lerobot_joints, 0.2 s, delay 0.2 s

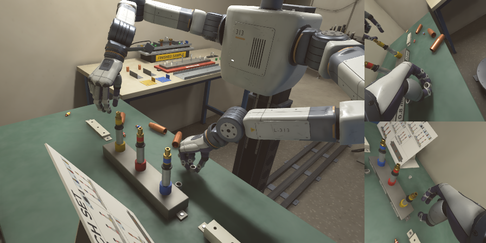R joints 103 48 -108 107 75 -48 36, 580 -150 172, 0 0 -100, 87 50 0, 30, tips 15 24 124, 24 69 125, 6 69 125, -10 40 66, -21 39 59. L joints 82 48 -108 116 77 -34 -6, 435 83 22, 0 0 -100, -26 97 0, 12, tips 15 -32 124, 24 -58 126, 7 -60 125, -9 -41 57, -21 -41 52. Torso joints 689. Base. Camera 879 488 502, -60 -64 -48, -75 66 7
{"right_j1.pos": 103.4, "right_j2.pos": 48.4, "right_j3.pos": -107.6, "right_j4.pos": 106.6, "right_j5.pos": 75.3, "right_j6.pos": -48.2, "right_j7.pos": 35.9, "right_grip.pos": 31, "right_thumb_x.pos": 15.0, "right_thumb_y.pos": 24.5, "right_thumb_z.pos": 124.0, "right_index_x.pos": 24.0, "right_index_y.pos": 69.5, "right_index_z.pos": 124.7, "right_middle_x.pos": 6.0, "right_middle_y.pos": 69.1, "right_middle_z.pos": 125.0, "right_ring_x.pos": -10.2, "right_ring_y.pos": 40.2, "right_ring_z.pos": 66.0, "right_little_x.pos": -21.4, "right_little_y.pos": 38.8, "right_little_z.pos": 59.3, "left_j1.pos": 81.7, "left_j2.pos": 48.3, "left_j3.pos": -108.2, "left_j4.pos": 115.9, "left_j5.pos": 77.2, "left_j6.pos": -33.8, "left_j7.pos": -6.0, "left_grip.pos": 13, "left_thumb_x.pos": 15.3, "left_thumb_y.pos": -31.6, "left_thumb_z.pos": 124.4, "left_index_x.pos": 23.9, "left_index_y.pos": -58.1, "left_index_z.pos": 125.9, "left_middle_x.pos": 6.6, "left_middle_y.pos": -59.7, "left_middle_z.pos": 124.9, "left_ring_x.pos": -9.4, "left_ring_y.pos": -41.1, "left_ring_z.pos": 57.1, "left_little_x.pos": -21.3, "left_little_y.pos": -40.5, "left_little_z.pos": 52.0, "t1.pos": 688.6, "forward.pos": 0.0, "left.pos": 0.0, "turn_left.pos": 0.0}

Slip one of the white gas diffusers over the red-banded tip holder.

{"right_j1.pos": 103.4, "right_j2.pos": 48.4, "right_j3.pos": -107.6, "right_j4.pos": 106.6, "right_j5.pos": 75.3, "right_j6.pos": -48.2, "right_j7.pos": 35.8, "right_grip.pos": 31, "right_thumb_x.pos": 14.4, "right_thumb_y.pos": 24.6, "right_thumb_z.pos": 124.0, "right_index_x.pos": 24.0, "right_index_y.pos": 69.3, "right_index_z.pos": 124.7, "right_middle_x.pos": 6.4, "right_middle_y.pos": 69.0, "right_middle_z.pos": 124.7, "right_ring_x.pos": -10.2, "right_ring_y.pos": 40.2, "right_ring_z.pos": 66.2, "right_little_x.pos": -20.6, "right_little_y.pos": 39.0, "right_little_z.pos": 58.6, "left_j1.pos": 88.8, "left_j2.pos": 50.5, "left_j3.pos": -103.3, "left_j4.pos": 120.4, "left_j5.pos": 84.2, "left_j6.pos": -41.1, "left_j7.pos": -4.0, "left_grip.pos": 0, "left_thumb_x.pos": 16.3, "left_thumb_y.pos": -42.7, "left_thumb_z.pos": 121.2, "left_index_x.pos": 22.9, "left_index_y.pos": -52.1, "left_index_z.pos": 123.9, "left_middle_x.pos": 5.6, "left_middle_y.pos": -54.7, "left_middle_z.pos": 122.9, "left_ring_x.pos": -10.4, "left_ring_y.pos": -42.1, "left_ring_z.pos": 56.1, "left_little_x.pos": -21.0, "left_little_y.pos": -40.7, "left_little_z.pos": 51.9, "t1.pos": 688.6, "forward.pos": -0.1, "left.pos": 0.0, "turn_left.pos": 0.0}
